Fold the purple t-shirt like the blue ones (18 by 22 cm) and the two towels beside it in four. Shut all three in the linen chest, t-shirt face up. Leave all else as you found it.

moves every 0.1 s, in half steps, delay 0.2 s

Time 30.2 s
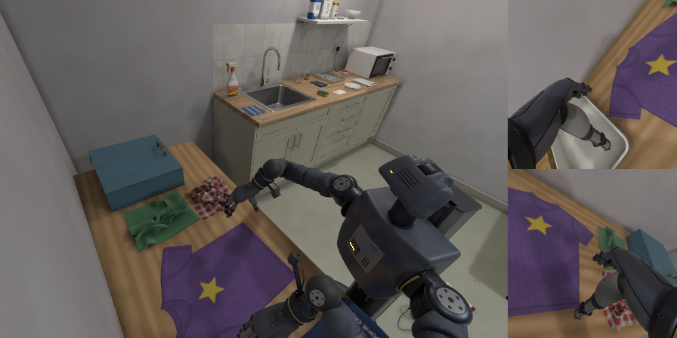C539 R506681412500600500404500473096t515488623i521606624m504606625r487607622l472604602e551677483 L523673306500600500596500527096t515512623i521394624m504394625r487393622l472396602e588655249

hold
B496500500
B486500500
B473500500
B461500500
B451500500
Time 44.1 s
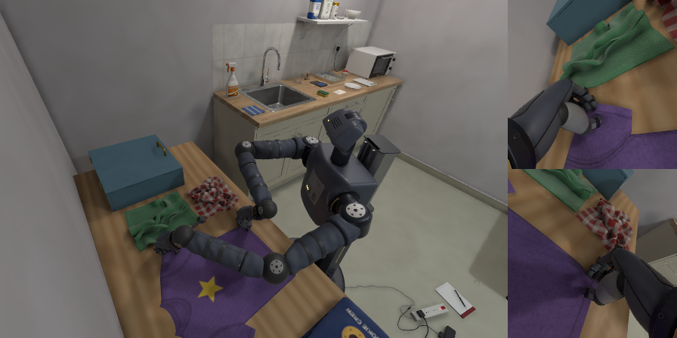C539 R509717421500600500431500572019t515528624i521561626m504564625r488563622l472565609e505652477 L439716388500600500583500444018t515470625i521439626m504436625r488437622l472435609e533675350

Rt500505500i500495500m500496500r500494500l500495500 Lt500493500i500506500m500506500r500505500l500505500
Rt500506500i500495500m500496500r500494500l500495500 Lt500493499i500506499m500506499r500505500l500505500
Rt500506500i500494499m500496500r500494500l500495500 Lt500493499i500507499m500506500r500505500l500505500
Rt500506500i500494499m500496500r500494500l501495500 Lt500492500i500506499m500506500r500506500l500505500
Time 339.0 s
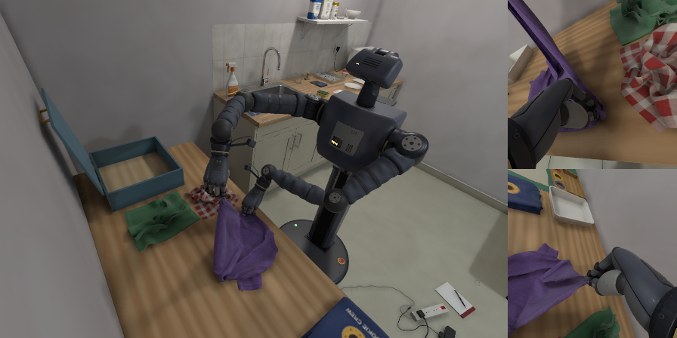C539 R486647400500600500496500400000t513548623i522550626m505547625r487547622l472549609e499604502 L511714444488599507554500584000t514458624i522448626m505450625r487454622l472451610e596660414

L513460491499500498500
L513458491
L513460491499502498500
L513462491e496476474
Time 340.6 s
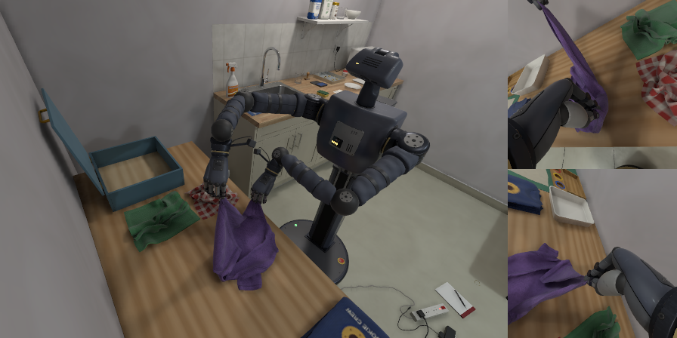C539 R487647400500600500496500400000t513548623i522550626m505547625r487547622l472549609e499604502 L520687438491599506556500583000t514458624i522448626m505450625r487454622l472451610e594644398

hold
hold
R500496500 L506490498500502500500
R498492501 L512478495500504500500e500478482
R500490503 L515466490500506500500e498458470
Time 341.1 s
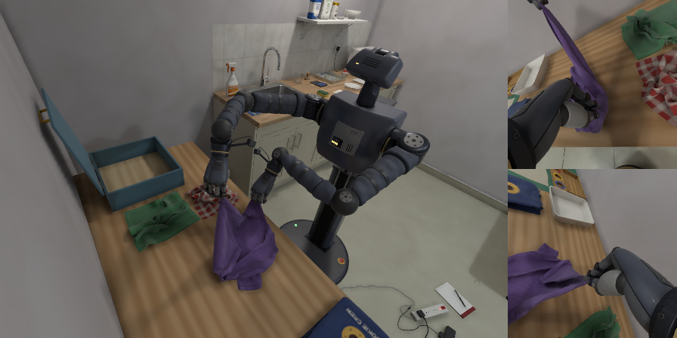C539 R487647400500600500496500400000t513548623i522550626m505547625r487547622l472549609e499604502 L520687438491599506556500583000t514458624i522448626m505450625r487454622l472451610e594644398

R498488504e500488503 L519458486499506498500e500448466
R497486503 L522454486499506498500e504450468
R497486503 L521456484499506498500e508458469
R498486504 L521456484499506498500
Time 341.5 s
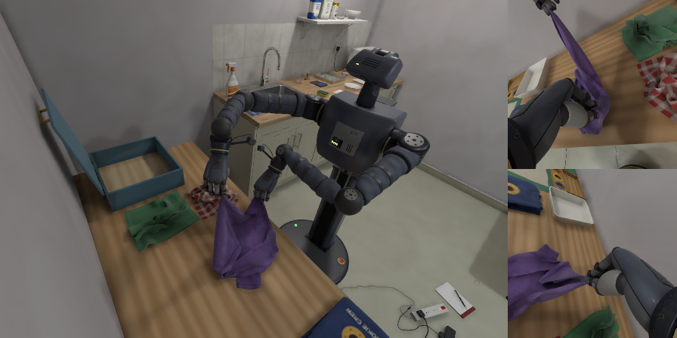C539 R486645400500600500496500400000t513548623i522550626m505547625r487547622l472549609e499603502 L523681436492599506559500581000t514458624i522448626m505450625r487454622l472451610e595637392

R498486504 L520456483500506500500
R498486504 L518456481500506500500
R497486505 L520456480499506498500
R497484505 L520454480499506498500e513460475
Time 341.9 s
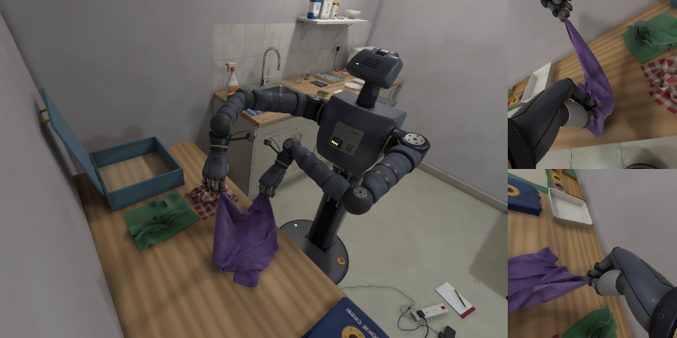C539 R485642401500600500496500400000t513548623i522550626m505547625r487547622l472549609e500601503 L528671433492600506562500578000t514458624i522448626m505450625r487454622l472451610e597630386

R497484505 L518456481500508497500e516446470
R497484505500502500500 L517456480500508500500e517452474
R495486504 L519456479500506500500e522456473
R497486503 L519456479499506498500e520448477
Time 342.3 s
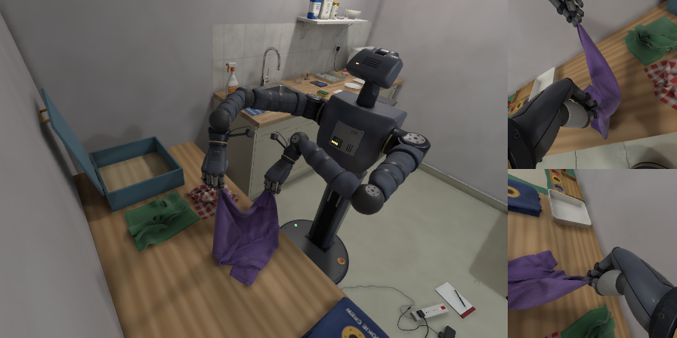C539 R485639402500600500496500400000t513548623i522550626m505547625r487547622l472549609e500600504 L532661428494600505566500575000t514458624i522448626m505450625r487454622l472451610e600621380

R498486504 L519456479499506498500e521456479
R497484505e500496500 L519458479499506498500e524468479
R495484507e500494503 L517458477502506499500
R495484507 L517456477500508500500
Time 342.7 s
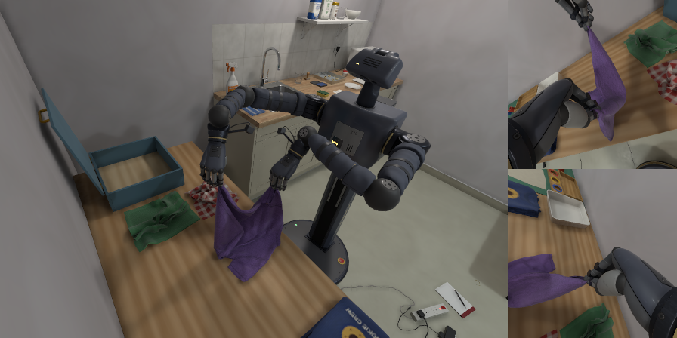C539 R484635403500600500495500400000t513548623i522550626m505547625r487547622l472549609e500599504 L537650423494600505570501571000t513457624i522448626m505450625r487454622l472451610e607610373

R495484507 L519458476499508498500
R498484507 L517458474499508498500
R497484508497502500500 L515458474497508500500
R495484507 L513460473497508500500
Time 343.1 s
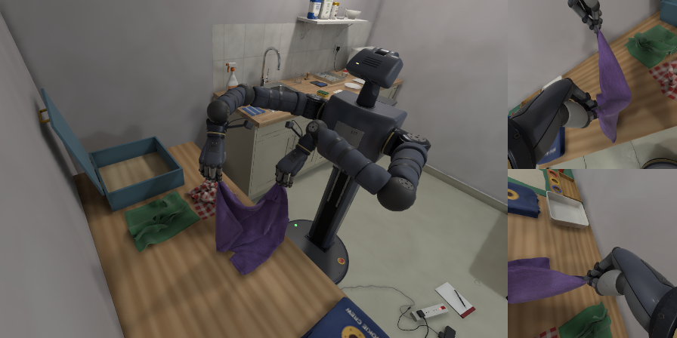C539 R483632405500600500495500400000t513548623i522550626m505547625r487547622l472549609e500597505 L541640418495600505574500567000t513457624i522448626m505450625r487454622l472451610e613605369

R497484508 L512460471497510500500
R497484508 L511460470497510500500
R497484508498502501500 L511462467497508500500
R497484508 L510462465497508500500
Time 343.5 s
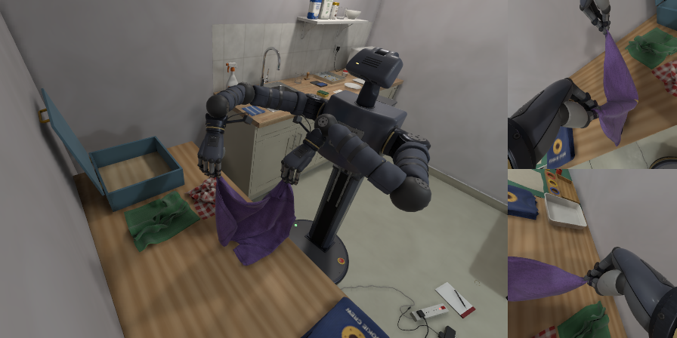C539 R482629406500600499494499400000t513548623i522550626m505547625r487547622l472549609e500596507 L543633412496600503578501562000t513457624i522448626m505450625r487454622l472451610e618602366

R498484510 L507462465497508500500
R498484510499500498500 L504462465498508501500
R497486508t508536476 L504464465498508501500
R495486510497502500500 L503464463497508500500
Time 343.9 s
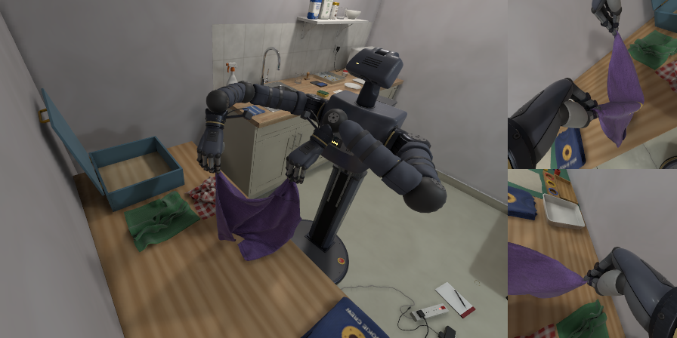C539 R481625408499600498493498400000t513548622i522550626m505547625r487547622l472549609e499595508 L545624404496600501582502557000t513456624i522448626m505450625r487454622l472451610e624599364

R496484511 L503466463496508501500e526482493
R499482511 L500464463496510501500
R499482511 L500464463497510500500
R496482511498502501500 L497466463498510501500
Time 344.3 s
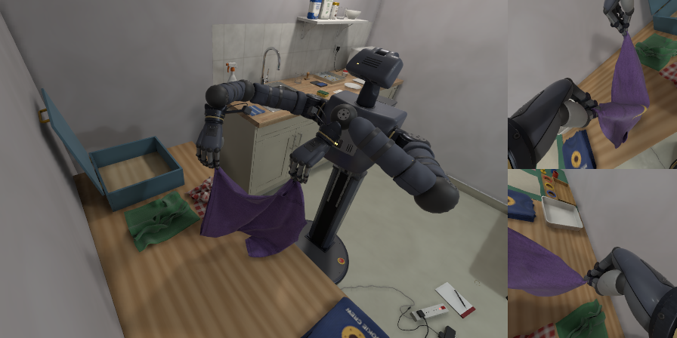C539 R480622410500600496492496400000t513548622i522550626m505547625r487547622l472549609e499595510 L546616396495600500586504552000t513455623i523448626m505449625r487454622l472451610e629596362

R496482511497502500500 L494468460497508500500
R498482510497502500500e502490514 L492468460497508503500
R499482511496502501500 L489468462497508505500
R500482513493502501500 L487472461497508505500e502504499
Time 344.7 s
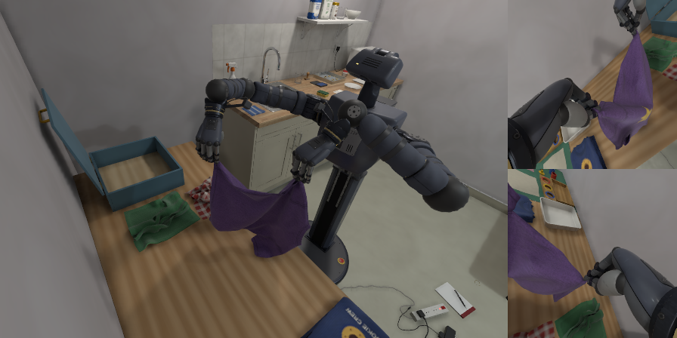C539 R480618413499600495491495401000t513548622i522550626m505547625r487547622l472549609e499594513 L545609387496600498589505545000t512454623i523448626m504448626r487454622l472451610e633594361

R500482513 L484474461497506505500e497506500
R500484513494500500500 L480476462497506505500
R502486511494502500500 L477478462497506505500
R502486511494502500500 L476480460500506506500
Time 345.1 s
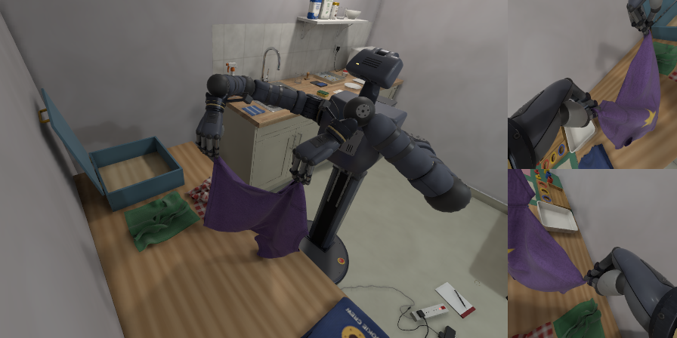C539 R479614415499600491490491401000t513548622i522550626m505547625r487547622l472549609e499592516 L542602379492600496591509540000t512454623i523448626m504448626r487454622l472451610e633595361

R502484511496500501500 L474480461500506506500
R502486511496502501500 L474482461497506505500
R504486510494502500500 L473484463497504505500
R504486510 L474486467498504504500
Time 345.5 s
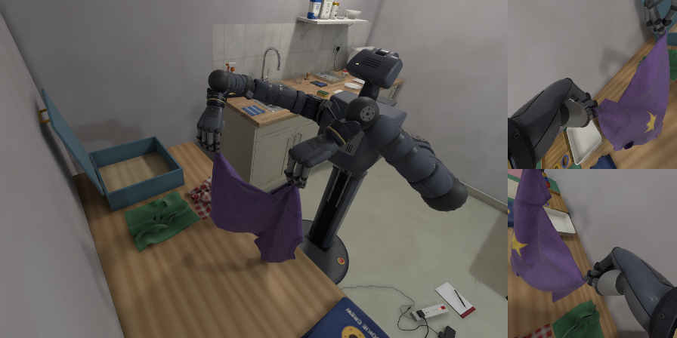C539 R480611417498599487489487401000t513548622i522550626m505547625r487547622l472549609e499592520 L536597370488599496593513535000t512454623i523448626m504448626r487454622l472451610e631594362

R501488510496500501500 L476488473498504504500
R501492507 L482490479
R504496505 L488494486498502504500
R503496503500502500500 L496496493
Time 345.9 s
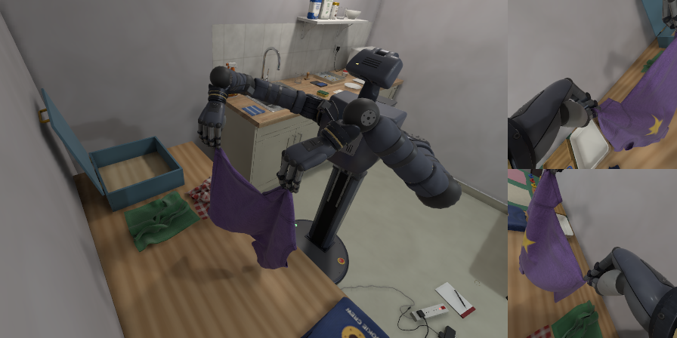C539 R480608420498599483488483402000t513548622i522550626m505547625r487547622l472549609e499593524 L530594361484599495594516531000t512454623i523448626m504448626r487454622l472451610e627593363

hold
hold
hold
L498500501
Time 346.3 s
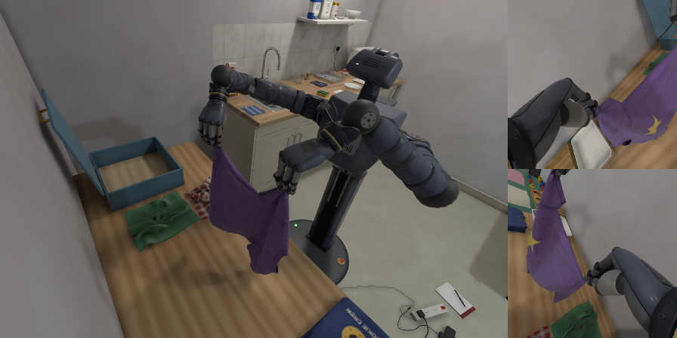C539 R480607420498599483488483402000t513548622i522550626m505547625r487547622l472549609e500592524 L529593360483598494594518530000t512454623i523448626m504448626r487454622l472451610e627594363

hold
hold
hold
hold
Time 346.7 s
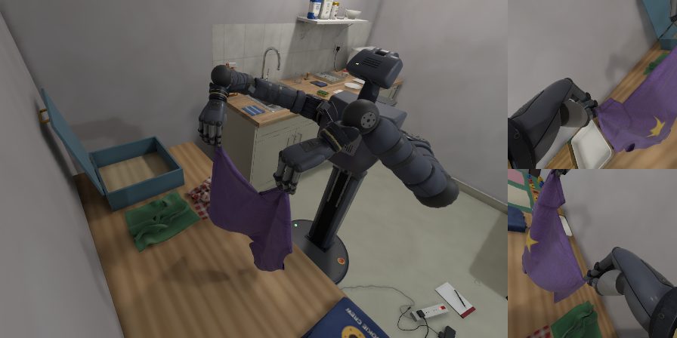C539 R480607420498599483488483402000t513548622i522550626m505547625r487547622l472549609e500592524 L529594360483598494594518531000t512454623i523448626m504448626r487454622l472451610e627594363

hold
hold
hold
hold
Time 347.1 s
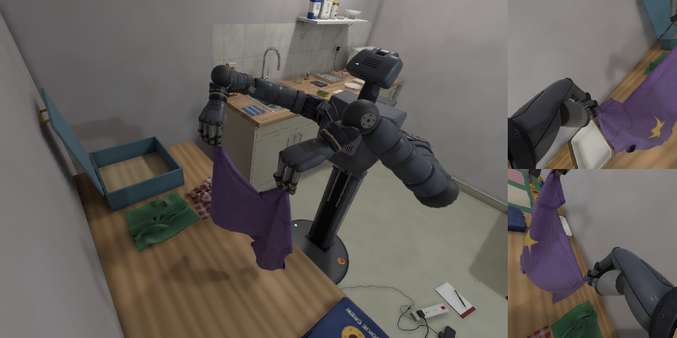C539 R480607420498599483488483402000t513548622i522550626m505547625r487547622l472549609e499592524 L529594360483598494594518531000t512454623i523448626m504448626r487454622l472451610e627594363

hold
hold
hold
hold
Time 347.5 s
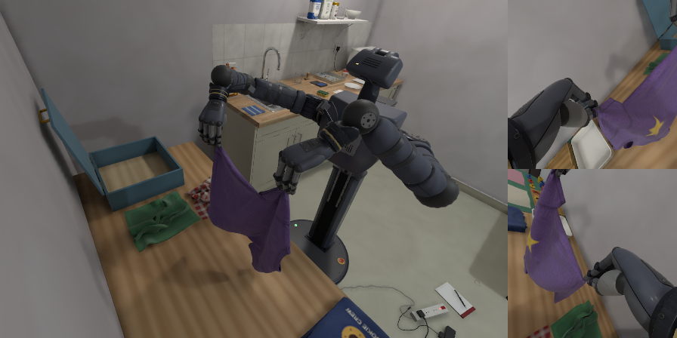C539 R480607420498599483488483402000t513548622i522550626m505547625r487547622l472549609e500592524 L529594360483598494594518531000t512454623i523448626m504448626r487454622l472451610e627594363

hold
hold
hold
hold
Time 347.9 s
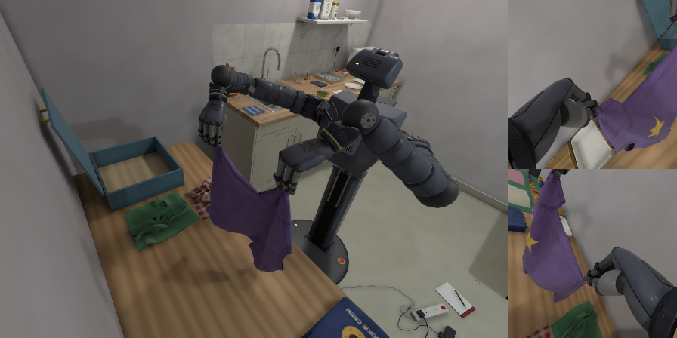C539 R480607420498599483488483402000t513548622i522550626m505547625r487547622l472549609e500592524 L529594360483598494594518531000t512454623i523448626m504448626r487454622l472451610e627594363

hold
hold
hold
hold
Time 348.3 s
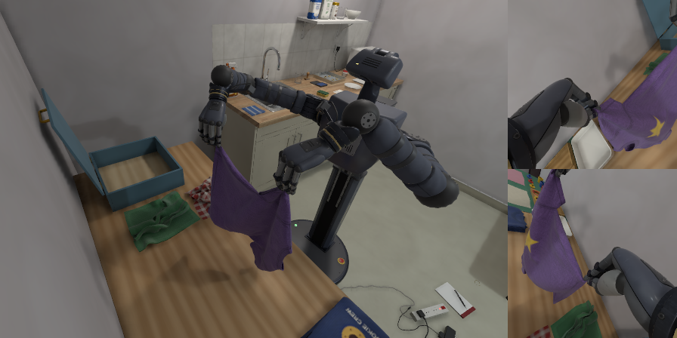C539 R480607420498599483488483402000t513548622i522550626m505547625r487547622l472549609e500592524 L529594360483598494594518531000t512454623i523448626m504448626r487454622l472451610e627594363

hold
hold
hold
B503500500
B513500500
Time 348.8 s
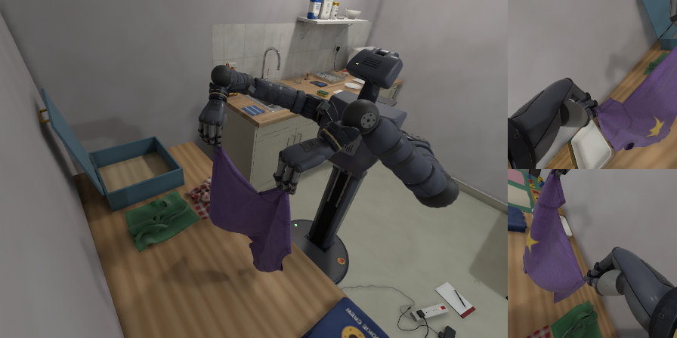C539 R480607420498599483488483402000t513548622i522550626m505547625r487547622l472549609e499592524 L529594360483598494594518531000t512454623i523448626m504448626r487454622l472451610e627594363

B527500501
L493506492500500497500 B539500501
B548500501
B552500501
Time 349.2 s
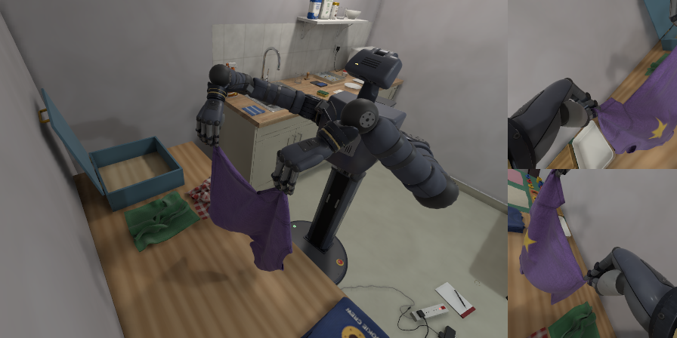C539 R476606416497598483488482402000t513548622i522550626m505547625r487547622l472549609e492592517 L524592356482598494593519531000t512454623i523448626m504448626r487454622l472451610e620594356

R499502498 B551500501
B545500501
B535500501
B521500501
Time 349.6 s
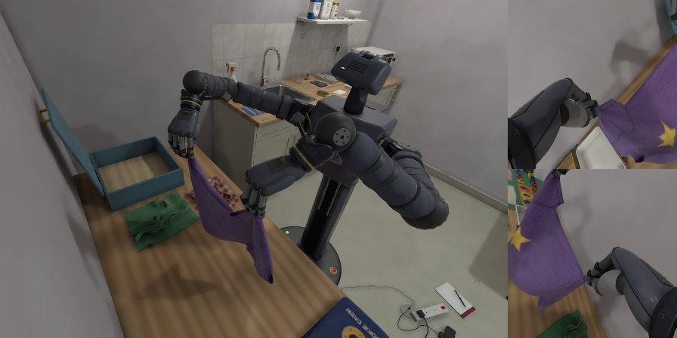C539 R460608400498599483488483402000t513548622i522550626m505547625r487547622l472549609e479593504 L509594340484599494594517531000t512454623i523448626m504448626r487454622l472451610e607593344

hold
hold
hold
hold
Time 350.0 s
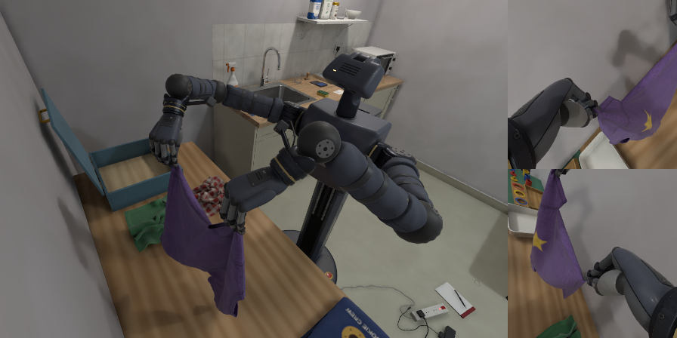C539 R452608392498599484488483402000t513548622i522550626m505547625r487547622l472549609e472593497 L501594332484599495594517531000t512454623i523448626m504448626r487454622l472451610e600593337

hold
hold
hold
hold
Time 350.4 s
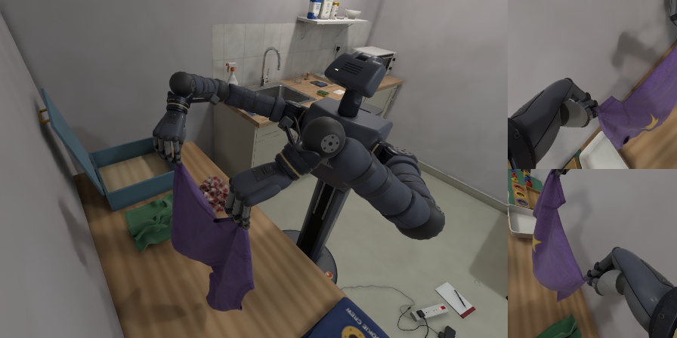C539 R453607393498599483488483402000t513548622i522550626m505547625r487547622l472549609e472593497 L502594333484599494593517531000t512454623i523448626m504448626r487454622l472451610e600593337

hold
hold
hold
hold
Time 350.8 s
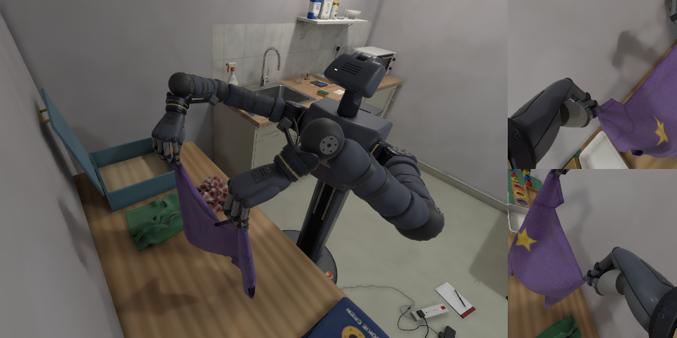C539 R454607393498599483488483402000t513548622i522550626m505547625r487547622l472549609e472592497 L503593333484598494593517531000t512454623i523448626m504448626r487454622l472451610e600593337

hold
hold
hold
hold
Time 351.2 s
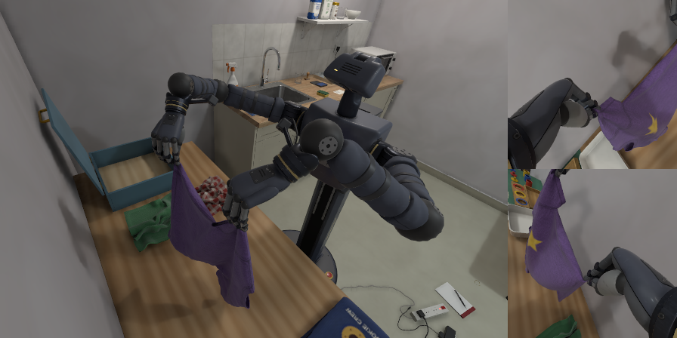C539 R453607393498599483488483402000t513548622i522550626m505547625r487547622l472549609e472593497 L502594333484599494593517531000t512454623i523448626m504448626r487454622l472451610e600593337

hold
hold
hold
hold
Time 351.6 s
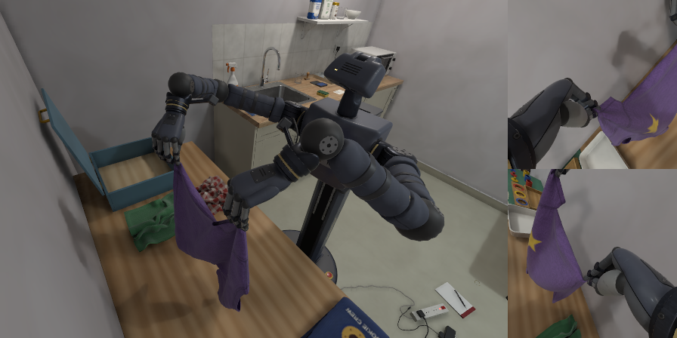C539 R453607393498599483488483402000t513548622i522550626m505547625r487547622l472549609e472593497 L502594333484599494593517531000t512454623i523448626m504448626r487454622l472451610e600593337

hold
L500500500
hold
hold
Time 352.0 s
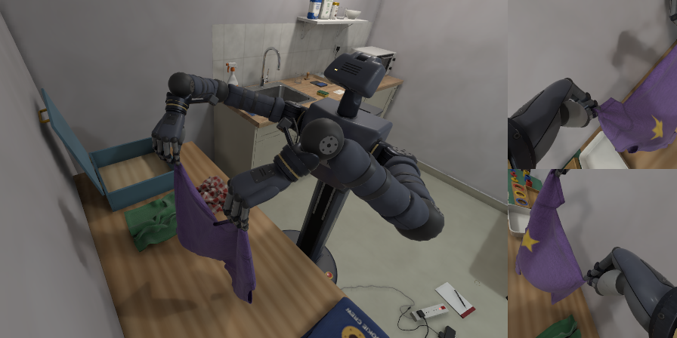C539 R453607393498599483488483402000t513548622i522550626m505547625r487547622l472549609e472592497 L502594333484599494593517531000t512454623i523448626m504448626r487454622l472451610e600593337

hold
hold
hold
hold
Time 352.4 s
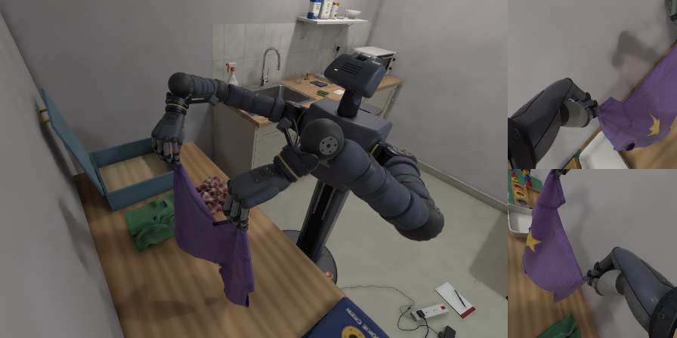C539 R453607393498599483488483402000t513548622i522550626m505547625r487547622l472549609e472593497 L502594333484599494593517531000t512454623i523448626m504448626r487454622l472451610e600594337

hold
hold
hold
hold
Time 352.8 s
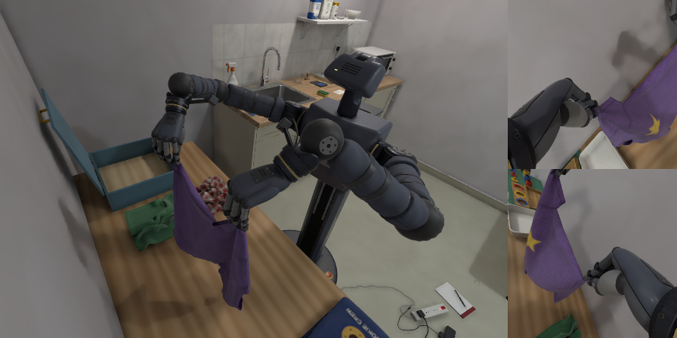C539 R453607393498599483488483402000t513548622i522550626m505547625r487547622l472549609e472593497 L502594333484599494593517531000t512454623i523448626m504448626r487454622l472451610e600594337

hold
hold
hold
hold
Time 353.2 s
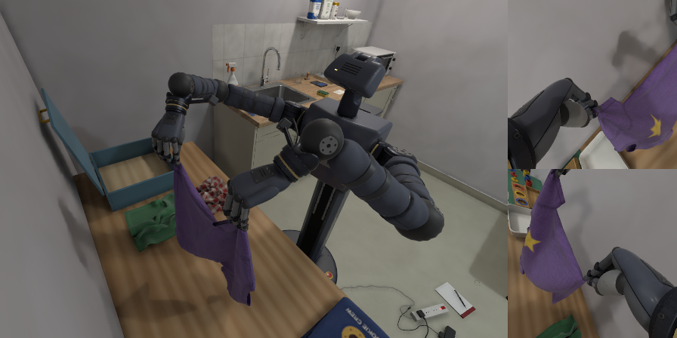C539 R453607393498599483488483402000t513548622i522550626m505547625r487547622l472549609e472592497 L502594333484599494593517531000t512454623i523448626m504448626r487454622l472451610e600594337

hold
hold
hold
hold
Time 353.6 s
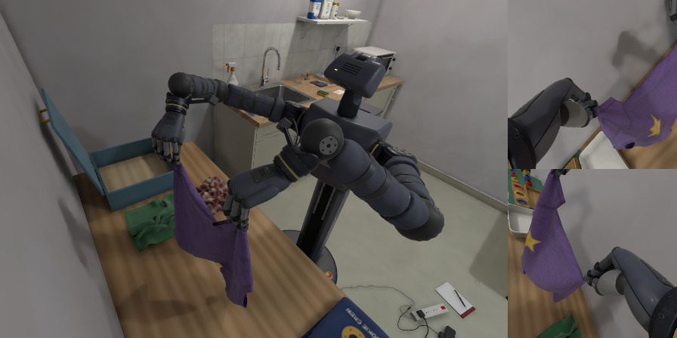C539 R453607393498599483488483402000t513548622i522550626m505547625r487547622l472549609e472593497 L502594333484599494593517531000t512454623i523448626m504448626r487454622l472451610e600594337

hold
hold
hold
hold
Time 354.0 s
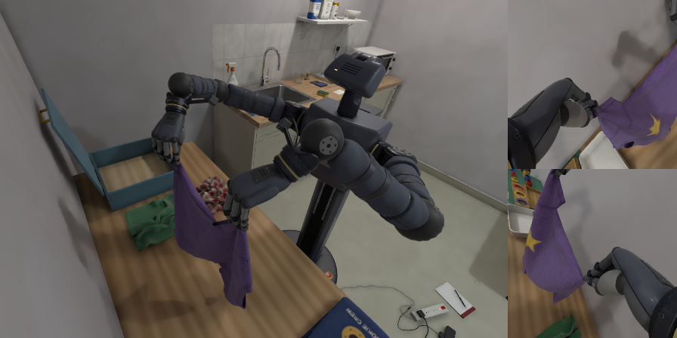C539 R453607393498599483488483402000t513548622i522550626m505547625r487547622l472549609e472592497 L502594333484599494593517531000t512454623i523448626m504448626r487454622l472451610e600594337

hold
hold
R493500498497500500500 L493496498498500501500
R485500495496500501500 L483492493498498504500
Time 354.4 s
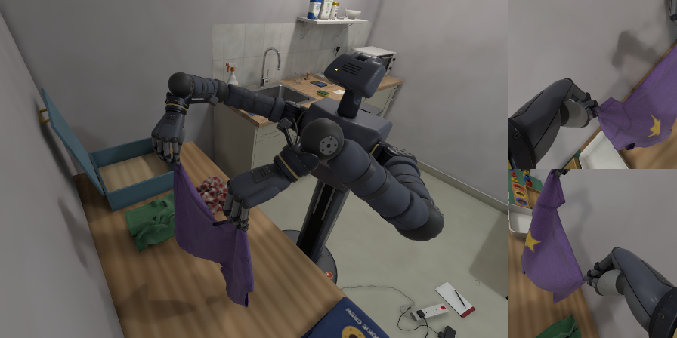C539 R453607393498599483488483402000t513548622i522550626m505547625r487547622l472549609e472592497 L502594333484599494593517531000t512454623i523448626m504448626r487454622l472451610e600594337

R475500490496500501500 L472488490498496507500
R470498486493500501500 L465486488498496507500
R467498483490500501500 L463488485497496508500
R466500485490500501500 L463490485497496508500
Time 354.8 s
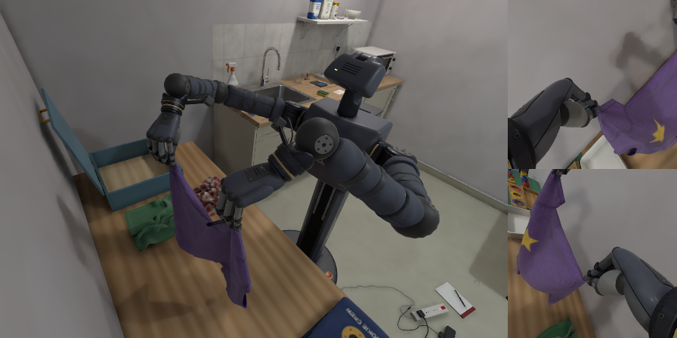C539 R449607391497598480488480403000t513548622i522550626m505547625r487547622l472549609e472593496 L498592331480598493592521533000t512454623i523448626m504448626r487454622l472451610e598593338

R464500483490500501500 L464492483497496508500
R466500482491500502500 L463492482495496510500
R467498481491500502500 L463496482495496510500
R466500482490502501500 L465498478496496511500
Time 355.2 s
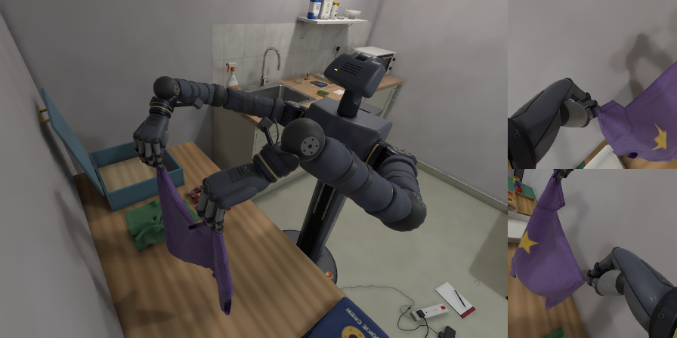C539 R441607387497596473489473404000t513548622i522550626m505547625r487547622l472549609e471596492 L489590327475596490590527535000t512454623i523448626m504448626r487454622l472451610e592592341

R466500479490502501500 L465498478498496510500
R465500478489500502500 L465498478497496508500
R466502476490500504500e502504475 L468500478495496510500
R468502478491500502500 L468502475495494510500
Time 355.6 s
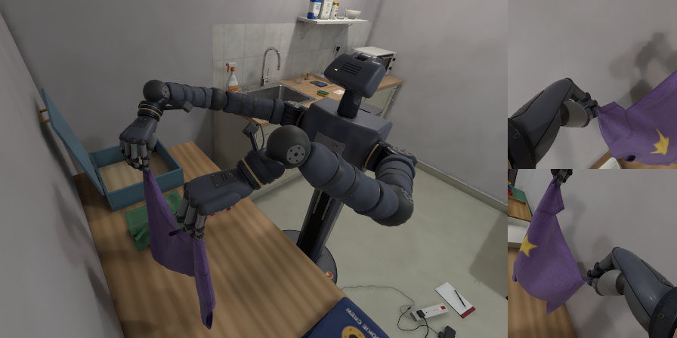C539 R434607382496594466488466407000t513548622i522550626m505547625r487547622l472549609e471598487 L481589322469594487587534537000t512454623i523448626m504448626r487454622l472451610e587592345

R469502477490500501500 L468504475495494510500
R468508475490500501500 L468506475495496510500
R468510475491500502500 L468512475497496508500
R468512475491500502500 L469514477497496508500
